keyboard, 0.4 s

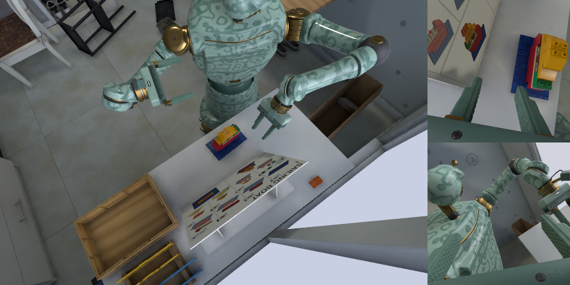R -135 587 457, 92 11 37, 33 27 -90, 110. L 122 805 363, -44 83 -34, -62 0 79, 46. Base. Camera 942, -6 93 37, 100 7 0

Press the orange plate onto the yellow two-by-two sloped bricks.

L> d96 f35 s43 k1 e1 j1
